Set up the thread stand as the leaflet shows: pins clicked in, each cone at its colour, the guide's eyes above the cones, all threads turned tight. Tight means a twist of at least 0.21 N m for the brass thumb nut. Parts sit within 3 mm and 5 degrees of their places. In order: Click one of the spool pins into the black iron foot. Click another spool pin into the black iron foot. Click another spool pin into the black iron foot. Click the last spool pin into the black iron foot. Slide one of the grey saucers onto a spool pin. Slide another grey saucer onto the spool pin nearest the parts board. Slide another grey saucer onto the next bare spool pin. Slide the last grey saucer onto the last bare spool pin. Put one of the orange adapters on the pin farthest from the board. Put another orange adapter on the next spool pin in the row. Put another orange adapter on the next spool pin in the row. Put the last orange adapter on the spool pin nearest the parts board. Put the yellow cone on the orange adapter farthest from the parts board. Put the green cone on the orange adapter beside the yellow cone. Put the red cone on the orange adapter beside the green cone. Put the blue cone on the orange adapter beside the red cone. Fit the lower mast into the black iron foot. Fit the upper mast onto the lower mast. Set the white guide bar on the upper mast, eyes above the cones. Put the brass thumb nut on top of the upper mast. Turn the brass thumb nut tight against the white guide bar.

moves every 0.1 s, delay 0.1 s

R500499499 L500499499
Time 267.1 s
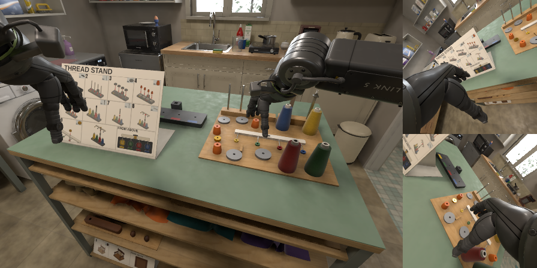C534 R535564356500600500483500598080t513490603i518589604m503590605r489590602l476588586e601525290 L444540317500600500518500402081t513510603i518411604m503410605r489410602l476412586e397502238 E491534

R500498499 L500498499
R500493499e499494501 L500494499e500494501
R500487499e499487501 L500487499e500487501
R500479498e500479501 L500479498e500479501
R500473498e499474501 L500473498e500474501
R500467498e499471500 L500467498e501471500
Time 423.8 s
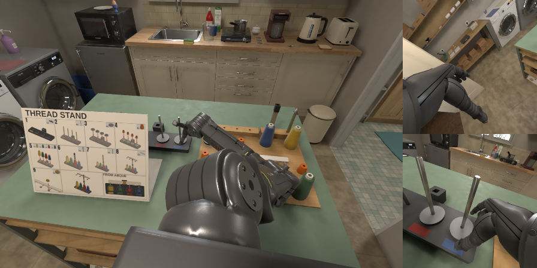C542 R478640401454589504512501599047t513498605i512581605m506537562r492534555l482533550e546605320 L397536205500600500599500484081t513510603i518411604m503410605r489410602l476412586e456498134 E420542

R553481496500508499500
R561488497500512499500e526491475
R567494497500515499500e523493473
R570498498500517499500e520494472
R571499499500518498500e511503471
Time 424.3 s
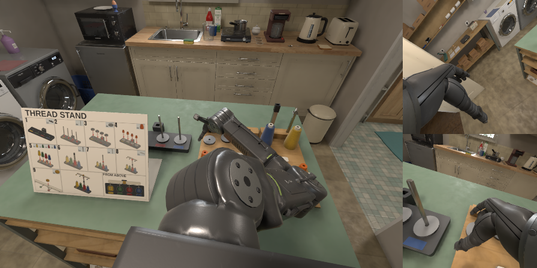C542 R502634400456589511526501596047t513498605i512581605m506537562r492534555l482533550e557601311 L397536205500600500599500484081t513510603i518411604m503410605r489410602l476412586e456498134 E420542

R571500499500519498500e505508472
R571501498500519498500e504507475
R568501498500518498500e505502480
R563501498500516498500
R551500498500513498500
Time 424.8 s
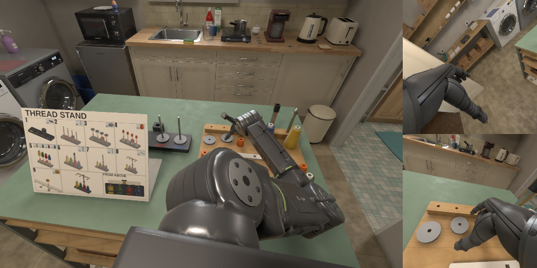C542 R532634401462590521550500586047t513498605i512581605m506537562r492534555l482533550e561602300 L397536205500600500599500484081t513510603i518411604m503410605r489410602l476412586e456498134 E420542

R536500499500510499500
R521500499500506499500
R510500500
hold
hold
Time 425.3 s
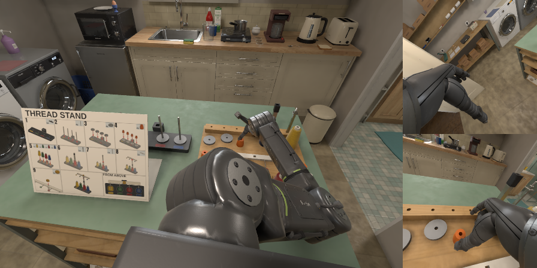C542 R544634401466591525560500580047t513498605i512581605m506537562r492534555l482533550e562602297 L397536205500600500599500484081t513510603i518411604m503410605r489410602l476412586e456498134 E420542

hold
R500500499
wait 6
R500499500 B504500500
B514500500
B528501499
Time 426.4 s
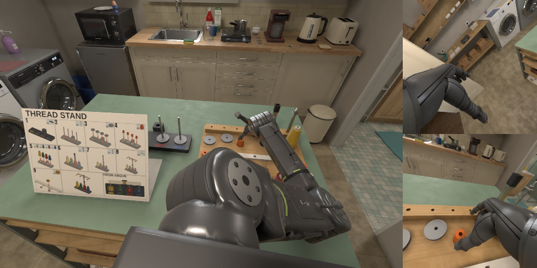C542 R544635401466591525560500580047t513498605i512581605m506537562r492534555l482533550e562602297 L396536205500600500599500484081t513510603i518411604m503410605r489410602l476412586e455498134 E420542

B541501499
B551501499
B555502499
B554502499
B547501499
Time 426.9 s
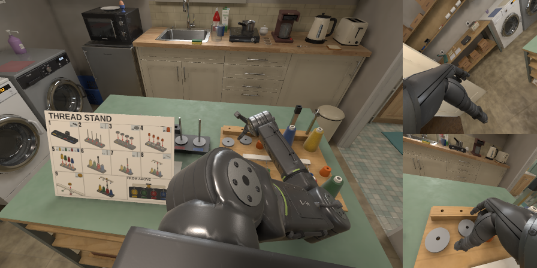C542 R544634401467591525560500580047t513498605i512581605m506537562r492534555l482533550e566602297 L396537205500600500599500484081t513510603i518411604m503410605r489410602l476412586e459498134 E420542

B536501499
B522501499
R504500499
hold
hold
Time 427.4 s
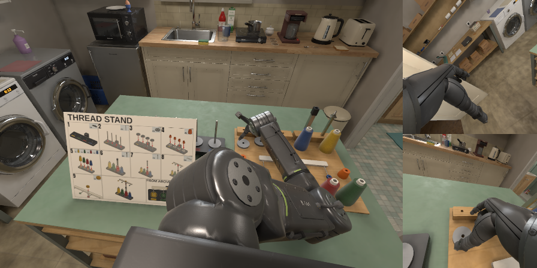C542 R545634401467591525560500580047t513498605i512581605m506537562r492534555l482533550e564601297 L397537205500600500599500484081t513510603i518411604m503410605r489410602l476412586e458498133 E420542

hold
hold
hold
hold
hold
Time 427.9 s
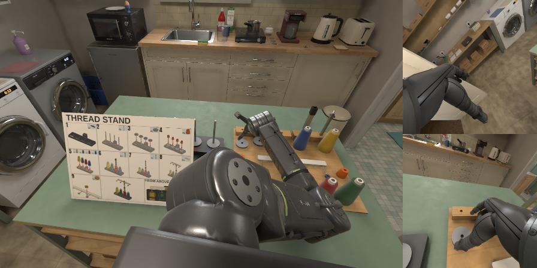C542 R544634401467591525560500580047t513498605i512581605m506537562r492534555l482533550e562602297 L397537205500600500599500484081t513510603i518411604m503410605r489410602l476412586e456498134 E420542

hold
R500502499i500499500
R499506499t500506501i501493501m500500499r500500499l500500499
R498512499t499501500i500499500m499500500r499500500l501500500
R498516499t500505500i500495500l500500499
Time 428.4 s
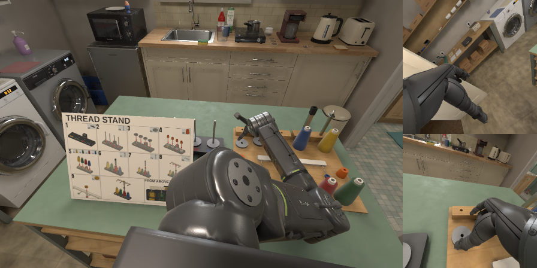C542 R544636401466591525560500580043t513501605i513577606m506537562r492534555l482533550e562602297 L397536205500600500599500484081t513510603i518411604m503410605r489410602l476412586e456498134 E420542

R499519499t500498499i500503499m500500501r500500501l500500501
R500519499
R500518500
R500517500
R499516500l500500499
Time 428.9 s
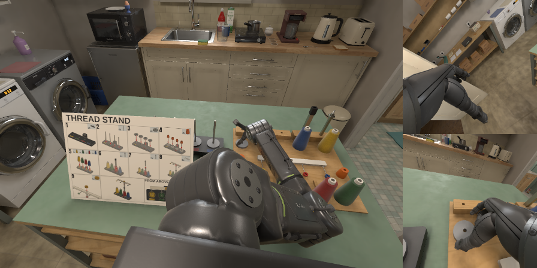C542 R543644401466591525560500580045t513500604i513579605m505537563r492534556l482533551e559605297 L397536205500600500599500484081t513510603i518411604m503410605r489410602l476412586e456498134 E420542

R500515499
R500511499
R500508499
hold
hold
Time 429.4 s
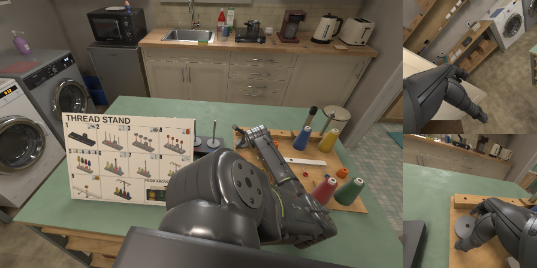C542 R543649401466591525560500580046t513499604i513579605m505537563r492534556l482533550e557607297 L397536205500600500599500484081t513510603i518411604m503410605r489410602l476412586e456498134 E420542

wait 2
Rt500505500i500493500
hold
Rt500505500i500494500
Rt500505500i500497500
Rt500502500i500496500
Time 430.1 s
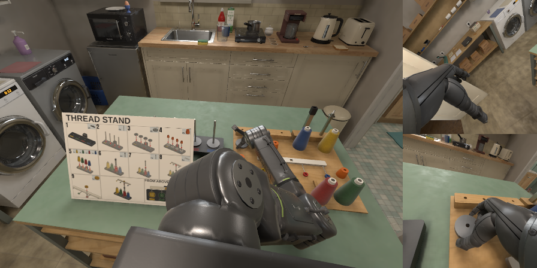C542 R543649401466591525560500580038t513504604i513573605m505537563r492534556l482533550e557607296 L397536205500600500599500484081t513510603i518411604m503410605r489410602l476412586e456498134 E420542

Rt500509500i500489500m500500498r500500498l501500499
Rt500517499i501481498m500500497l501500498
Rt501520498i502480497r500500497
R500498499t500510500i501491500m500500497l501500498
R500496500t500502500i500499500m500500497r500500498l501500498
R499490500500497501500t500499500i500502500r500500498l500500498
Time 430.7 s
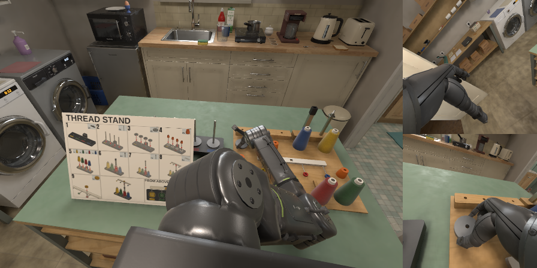C542 R543649401466591525560500580033t513507605i513568605m505537559r492534553l483533548e557607297 L397536205500600500599500484081t513510603i518411604m503410605r489410602l476412586e456498134 E420542

R496483501500494501500i499500500m500500499r500501499l500501500
R492475501500489500500t500505500i500495500m500500501
R487469502500485500500t501511500i501490500m500500499r500501499l500501500e512485507
R484465503500481500500t501516499i502485498m500500498r500500498l500500498e507489508
R483464504500478500500t500514499i501487498l500500498e502493511
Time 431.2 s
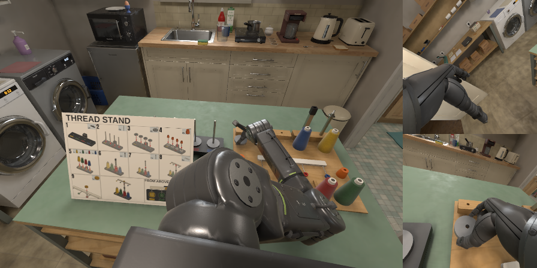C542 R541642402464591522551500586034t513506605i512569606m505537558r492535552l482534547e561603298 L397536205500600500599500484081t513510603i518411604m503410605r489410602l476412586e456498134 E420542

R482464504500477500500t501512499m500500498r500500498e500494513
R481464504500477501500t500509499i500492499m500500498r499500498l500501498e499494516
R481464504500477501500t500506500i500494500r499501498e501491518
R480463504500477501500t500505500i501496500r500501499l500501500e500490521
R481463504500477500500t500503500i501497500m500500501r500501501l500500501e501486522
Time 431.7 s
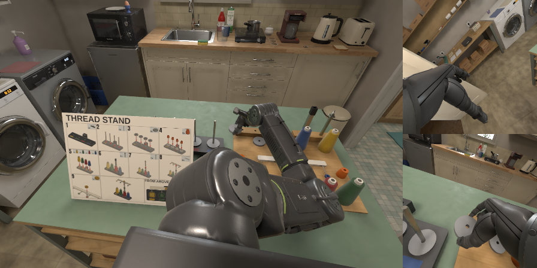C542 R533627403459591509521500598034t513506604i512569605m505537554r491535548l482535544e561600303 L397537205500600500599500484081t513510603i518411604m503410605r489410602l476412586e456498134 E420542

R481463504500477500500i501497500m500500503r500500503l500499502
R479466504500476500500t500502500i500498500m500500504l500499503
R476470504500476501500r500499503
R473477505500477501500m500500502l501499502
R468484506500477501500t500504500i500497500
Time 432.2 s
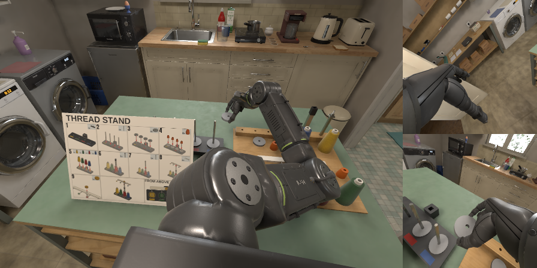C542 R524613404458591494487500599035t513506604i513570605m505537558r492535551l482534546e561593314 L397537205500600500599500484081t513510603i518411604m503410605r489410602l476412586e456498134 E420542

R464491507500477500500t500505500i500496500
R461496507501477500500t500506500i500495500r500500499l500500499
R460498507501477500500m500500499
R459498507501477500500t500504500
R459498506500477500500i500496500e483482531
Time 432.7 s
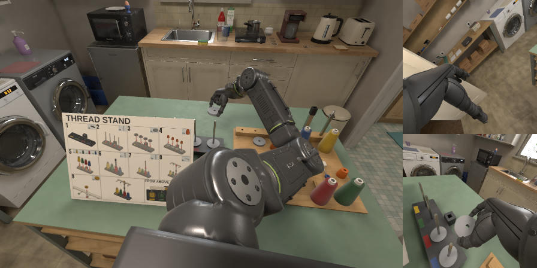C542 R509609407462591481455500589034t513506604i512570605m505537558r492534552l482533547e555589326 L397537205500600500599500484081t513510603i518411604m503410605r489410602l476412586e456498134 E420542

R459499506500478500500e481480531
R460499506500478500500t500503500m500500501e477481531
R460498507500477500500t501504500e471482530
R460499507500477500500i501495500e469477532
R459499507500477500500t500505500m500500499e465476530
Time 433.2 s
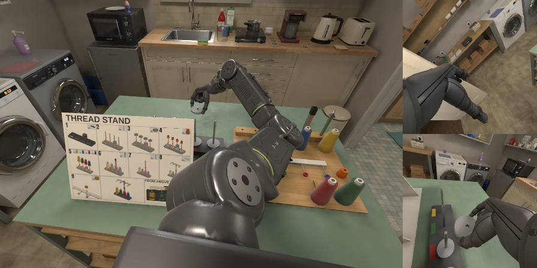C542 R492609409471590469427500569034t513506604i512570605m505537558r492534551l482533547e546582339 L397536204500600500599500484081t513510603i518411604m503410605r489410602l476412586e456498134 E420542

R463500506501479500500e464479527
R468501505501482501500e465481523
R476501503501487500500e473483517
R485502501501492500500e483487511
R493501500501496500500
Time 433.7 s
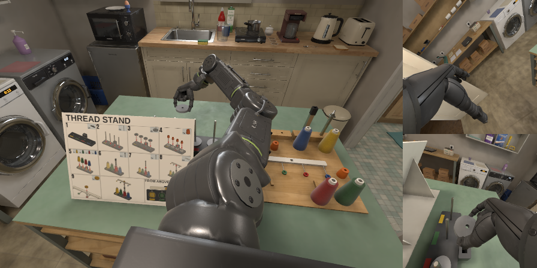C542 R477609411481590461411500545034t513506604i513570605m505537557r492534551l482533547e531573350 L397536204500600500599500484081t513510603i518411604m503410605r489410602l476412586e456498133 E420542

hold
hold
hold
hold
hold
hold
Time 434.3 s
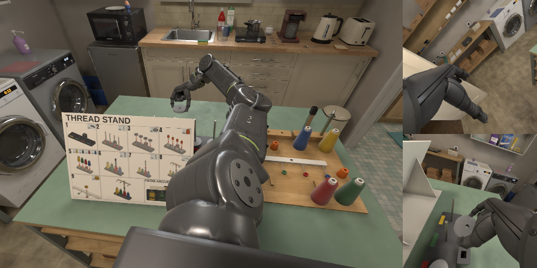C542 R475610412482591462409500541034t513506604i513570605m505537557r492534551l482533547e529571351 L397536204500600500599500484081t513510603i518411604m503410605r489410602l476412586e456498133 E420542

hold
hold
hold
R501498498
hold
hold
R502499498
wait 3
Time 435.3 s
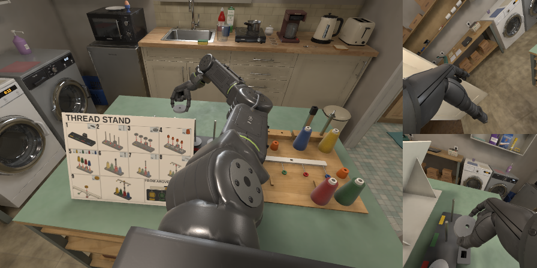C542 R475610412482591462409500541034t513506604i513570605m505537557r492534551l482533547e530571351 L397536204500600500599500484081t513510603i518411604m503410605r489410602l476412586e456498133 E420542

R499499496
R498499492
R496499485501500499500
R494499479503500499500
R492499476503500499500
R492499475503500499500
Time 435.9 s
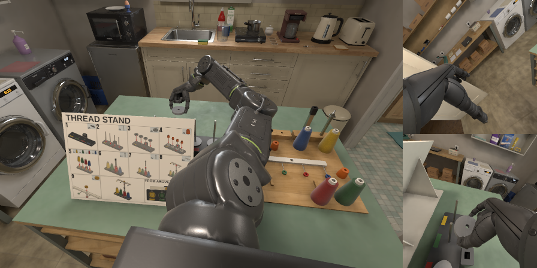C542 R474610408483591463409500542034t513506604i513570605m505537557r492534551l482533547e533573349 L397536204500600500599500484081t513510603i518411604m503410605r489410602l476412586e456498133 E420542

R493501479
R495503484502500500500
R498505490e507501496
R499505495
R501504498t501504500i500496500
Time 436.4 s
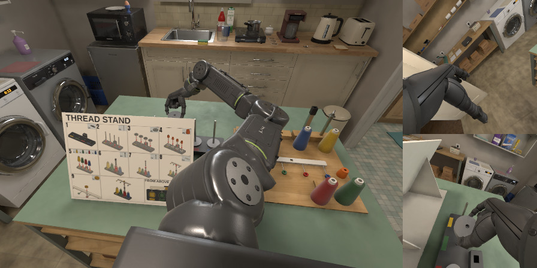C542 R471611400484593466409500542034t513506604i513570605m505537557r492534551l482533547e540577345 L397536204500600500599500484081t513510603i518411604m503410605r489410602l476412586e456498134 E420542

R501502499
hold
Rt501506500i500495500
hold
Rt500506500r500501499l500501499
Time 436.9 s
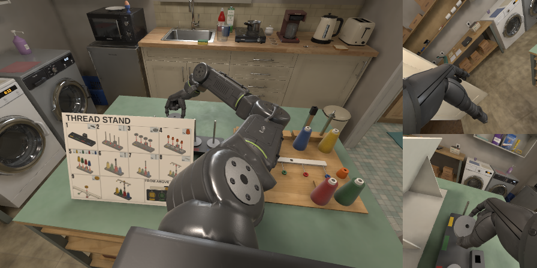C542 R471613400484593466409500542034t513506604i513570605m505537557r492534551l482533547e540576345 L397536204500600500599500484081t513510603i518411604m503410605r489410602l476412586e456498134 E420542

Rm500500499
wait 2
R501504498
R501509498
R501518499
R500526499i501494499
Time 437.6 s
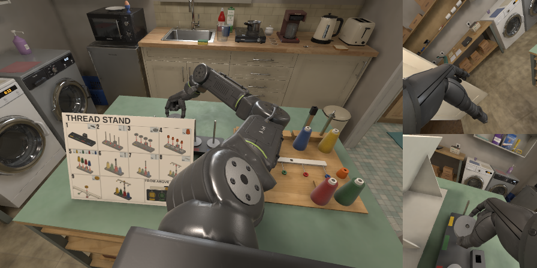C542 R471614400484593466409500542034t513507604i512570606m505537557r492535550l482534546e540577345 L397536204500600500599500484081t513510603i518411604m503410605r489410602l476412586e456498134 E420542

R500533499
R500535499t499505500
R501536500t499504500i500495500
R501536500t500503500i500496500m500500501l501500501
R501537499t500502500i500497500r500499501e491510501
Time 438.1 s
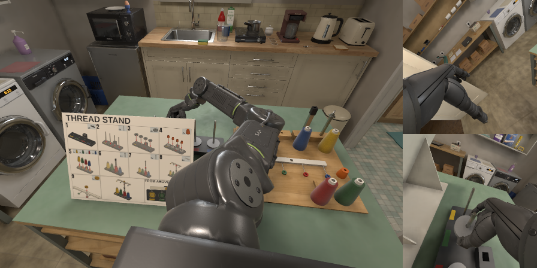C542 R471627400484593466409500542034t512506604i513569605m505537557r492535550l482534546e538581344 L397536204500600500599500484081t513510603i518411604m503410605r489410602l476412586e456498134 E420542

R501535499m500500502r500499502l500499502
R501532499m500500502
R501526499t500504500
R501517499i500496500
R501509499t500505500
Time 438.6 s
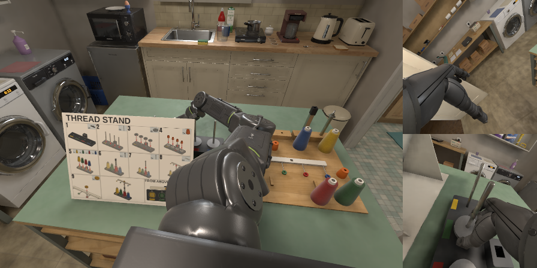C542 R471642400484593466409500542034t512506604i513570605m505537559r492534552l482533548e534586344 L397536204500600500599500484081t513510603i518411604m503410605r489410602l476412586e456498133 E420542

R501504499m500500499l501500499
R501501499t501504500
hold
Rt500503500i500497500
Rm500500501l500500501
Rt500502500
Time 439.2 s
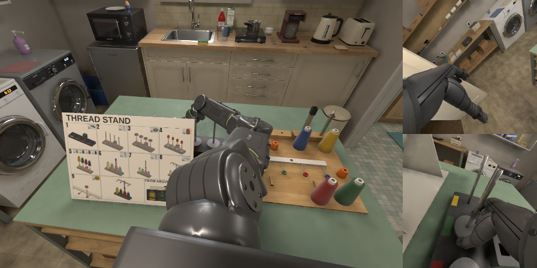C542 R471645401484593466409500542034t513506604i512570605m505537558r492534552l482533547e532587344 L397537205500600500599500484081t513510603i518411604m503410605r489410602l476412586e456498134 E420542

Rt500501500i500499500
Rt500501500i501500500m500500499l500500499
Rt500499500i500501500m500500499
Rt500498500i500502500
Rt500497500i500502500
Rt500496500i500503500
Rt500490500i500509500m500500502r500500501l500500501
Rt499490499m500500503r500500502
Rt499492499i500507500m500500503
Rt499500500i500502500m500500502r500500502l500500501
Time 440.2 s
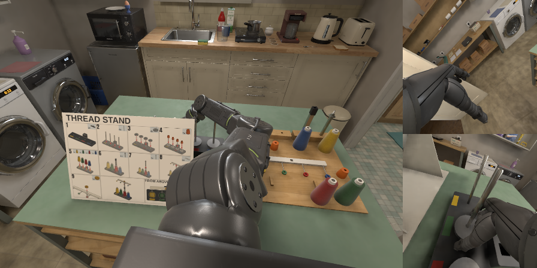C542 R471645401484593466409500542048t513497604i512579605m505537560r492534553l482533547e533587344 L397537205500600500599500484081t513510603i518411604m503410605r489410602l476412586e456498134 E420542

R501497499t500503500l500500501
R501496499t500504501i500499500m500500501l500500501
R502493501l501500501
R503488505l501500501
R507482511
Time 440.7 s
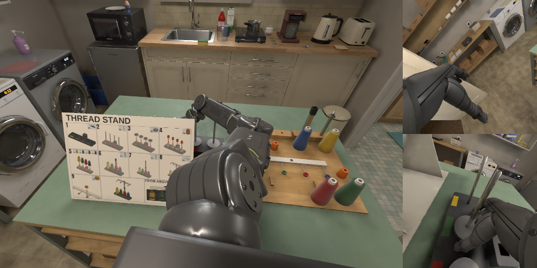C542 R471644401484593466409500542048t512498605i512581605m505537562r492534555l482533549e533587344 L397536204500600500599500484081t513510603i518411604m503410605r489410602l476412586e456498134 E420542

R512477518500501500500l500500501
R517477522500505500500
R522480523500509500500
R526487519500514500500
R529492515500518500500
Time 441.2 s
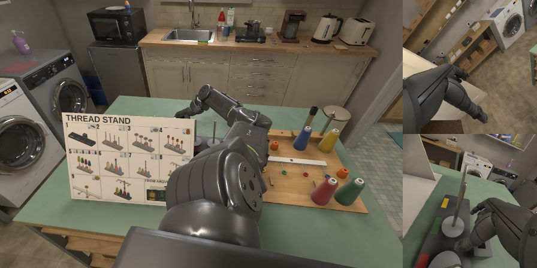C542 R476636408482593467411500546048t513498605i512581605m505537562r492534555l482533550e532583346 L397537204500600500599500484081t513510603i518411604m503410605r489410602l476412586e456498133 E420542

R531497511500521500500
R531498510501523501500
R531499510501524501500
R531499509501524501500
R531499509500523500500e519507484
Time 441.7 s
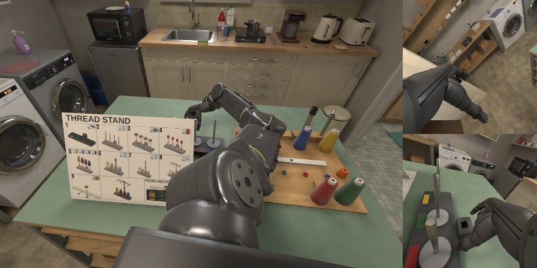C542 R488634415473592474429499570048t513498605i512581605m505537562r492534555l482533550e540583342 L397536204500600500599500484081t513510603i518411604m503410605r489410602l476412586e456498134 E420542

R531499509500523500500e516510483
R531499508500523501500e513513483
R531499506500523501500e513513481
R531499503501523501500e513514480
R531499500501523501500e513515478
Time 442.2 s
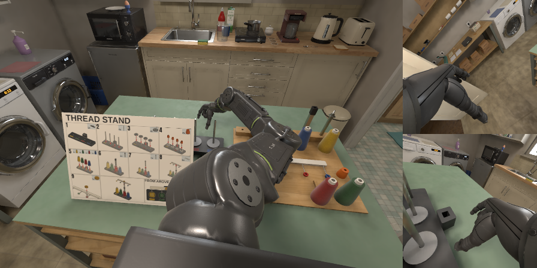C542 R500634419465592484456499590048t513498605i512581605m505537562r492534555l482533550e547587335 L397536204500600500599500484081t513510603i518411604m503410605r489410602l476412586e456498134 E420542

R532500498500524501500e513514477
R532500497500524501500e513513477
R532499496500524500500e510514478
R532499495501523500500e508514478
R532499495501523500500
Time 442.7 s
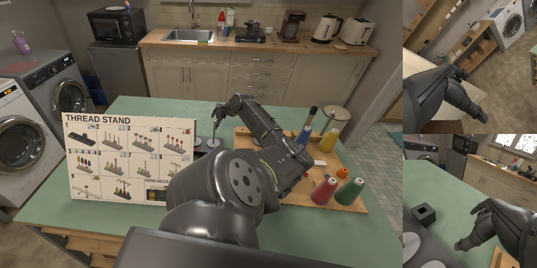C542 R513634420460592497490498599048t513498605i512581605m505537562r492534555l482533550e553593326 L397536205500600500599500484081t513510603i518411604m503410605r489410602l476412586e456498134 E420542

R532499495500523501500
R531499495500523501500
R531499496500523501500
R531500495500524500500
R531500495500524500500
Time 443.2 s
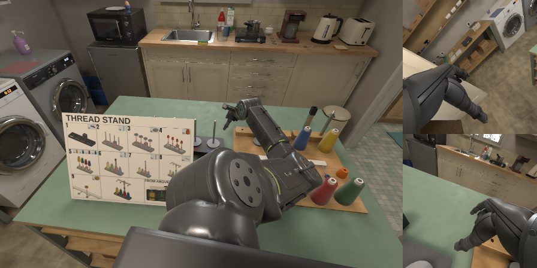C542 R527634419461591511523498597048t513498605i512581605m505537562r492534555l482533550e556597318 L397537205500600500599500484081t513510603i518411604m503410605r489410602l476412586e456498134 E420542

R530501493500524500500
R529503491501523501500
R528505488500523501500
R527506486500523500500
R526507485500523500500
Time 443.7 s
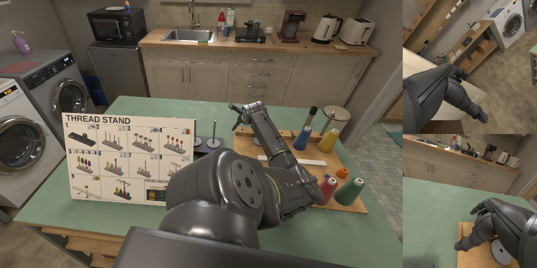C542 R540635417466591524555499584048t513498605i512581605m505537562r492534555l482533550e555602312 L397537205500600500599500484081t513510603i518411604m503410605r489410602l476412586e456498134 E420542

R526508484500523500500
R526509483500524500500
R525508483500524500500e496509490
R525508484500524500500e498506492
R525508484500523501500e498505493
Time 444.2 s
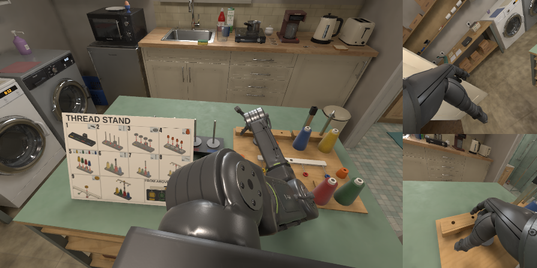C542 R551639411475591534580499560048t513498605i512581605m505537562r492534555l482533550e553608307 L397537205500600500599500484081t513510603i518411604m503410605r489410602l476412586e456498134 E420542

R525508485500522501500
R522507486500520500500
R518506489500517500500
R512504491500512500500
R507503494500507500500
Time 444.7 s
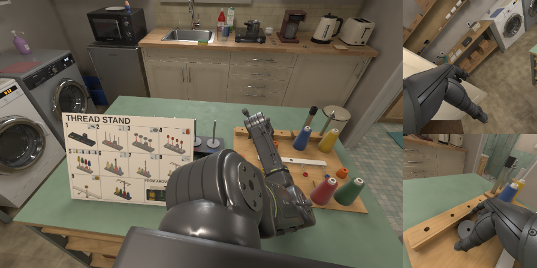C542 R561642405486590540595500533047t513498605i512581605m505537562r492534555l482533550e551610304 L397536205500600500599500484081t513510603i518411604m503410605r489410602l476412586e456498134 E420542

R504501497
hold
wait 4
R500499500
hold
hold
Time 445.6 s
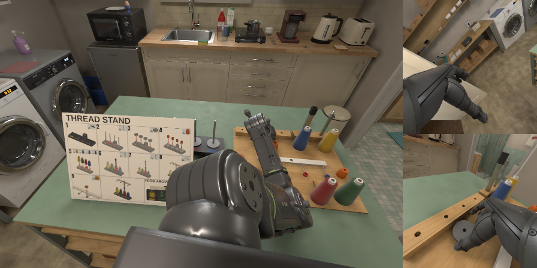C542 R563643404489590541596500527047t513498605i512581605m505537562r492534555l482533550e550611304 L397536205500600500599500484081t513510603i518411604m503410605r489410602l476412586e456498134 E420542

hold
R500502499t500501500i500499500
R500505499t500504501i500494501
R500509500t500501500i500499500
R500511500
R500512500
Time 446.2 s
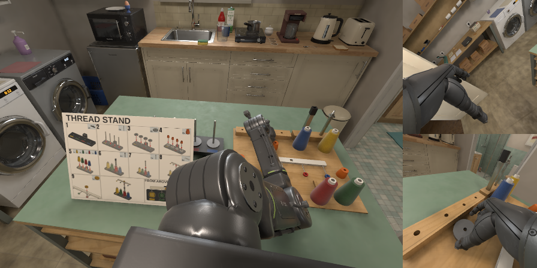C542 R563645405489590541596500527044t513500605i512578606m505537562r492534555l482533550e550611304 L397536205500600500599500484081t513510603i518411604m503410605r489410602l476412586e456498134 E420542

R500512499
R500510499
R500507499
hold
hold
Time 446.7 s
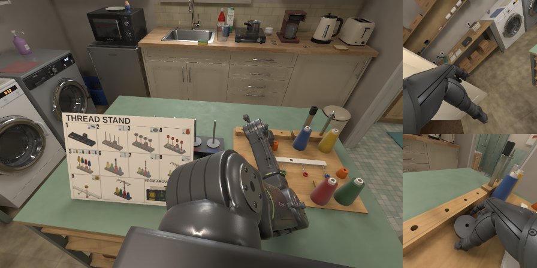C542 R563649405489590541596500527046t513499605i512579605m505537562r492534555l482533550e548612304 L397536205500600500599500484081t513510603i518411604m503410605r489410602l476412586e456498134 E420542

hold
Rt500501500i500497500
Rt500507500i500495500
Rt500509500i500495500
Rt499504500i500495500
Rt499503500i500496500
Rt499503500
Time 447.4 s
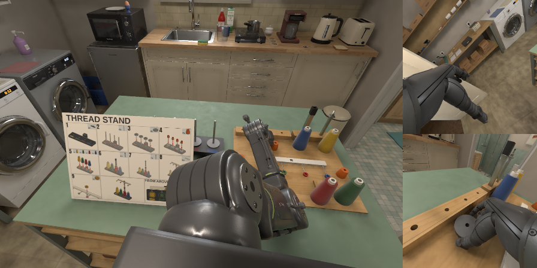C542 R563649405489590541596500527038t513504605i512574605m505537562r492534555l482533550e548612304 L397537205500600500599500484081t513510603i518411604m503410605r489410602l476412586e456498134 E420542

hold
hold
Rt499499500i500499500
Rt500508500i501490500m500500499r500500499l500500499
Rt500517499i501482498m500500497r500500497l500500498
Rt501524497i502477496l501500498
